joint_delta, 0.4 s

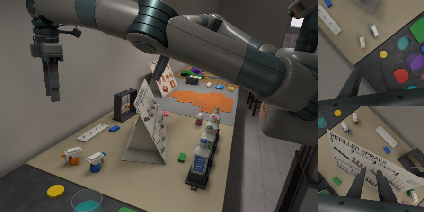R joints 116 30 -100 109 -81 70 -140, 605 -51 325, 26 22 -94, 62 -78 -1, 31. L joints 112 25 -123 38 -60 91 68, 791 380 319, 0 0 -100, -87 50 0, 49. Torso joints 748. Base. Camera 252 879 563, 31 -88 -36, -93 -36 9

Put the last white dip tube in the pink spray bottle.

R470510459323463523525501 B500500500
